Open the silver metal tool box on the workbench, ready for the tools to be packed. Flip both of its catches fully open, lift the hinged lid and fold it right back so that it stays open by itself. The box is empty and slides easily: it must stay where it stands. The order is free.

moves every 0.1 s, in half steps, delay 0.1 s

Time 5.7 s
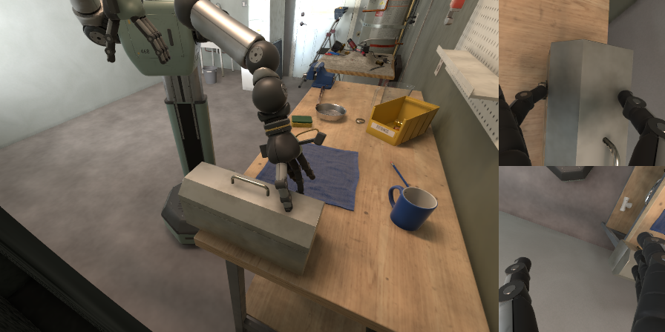C538 R424536418500600500600500498126t500425645i523574647m500574647r477574647e365463469 L526597343525584453455467417088t500556645i523399631m500450645r477399631e464512434

Lm500494502
R503502495 Lm500493502
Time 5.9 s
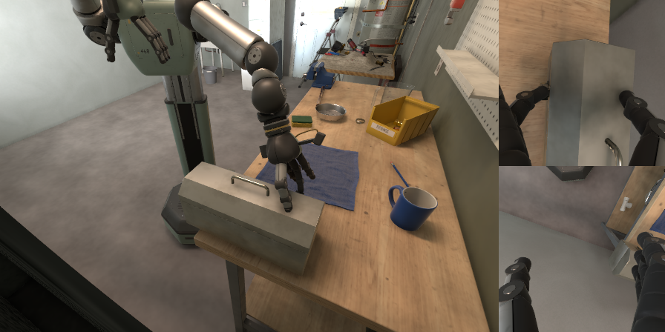C538 R424536418500600500600500498126t500425645i523574647m500574647r477574647e366463469 L526597343526584453455467417089t500557644i523399631m500451645r477399631e464512434

Lt500498501m500492502
Lm500491502
Lt500497501m500490502
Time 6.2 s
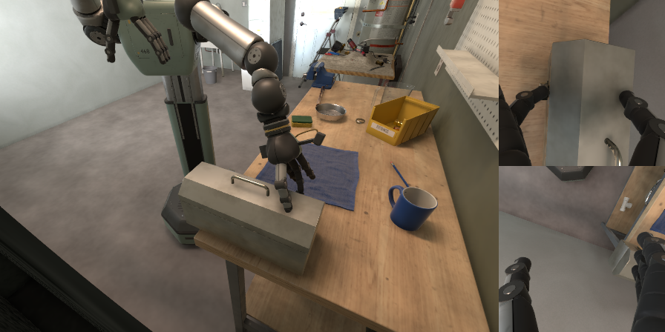C538 R424536418500600500600500498126t500425645i523574647m500574647r477574647e366463469 L526597343526584453455467417089t500557645i523399631m500450645r477399631e464512434

L496540501t500496501
L500540506t500500501m500486502
L501540510500500506500t500504501m500481501
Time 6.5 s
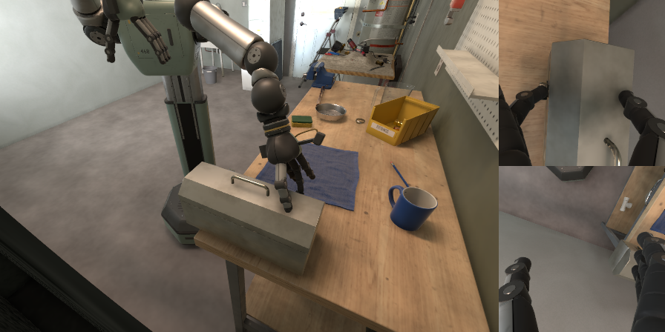C538 R424536418500600500600500498126t500425645i523574647m500574647r477574647e366463469 L526597343526584453455467417089t500557645i523399631m500451646r477399631e464512434

R503500497 L502540511502500506500t500509500m500474499
L503540513t500510500m500471498
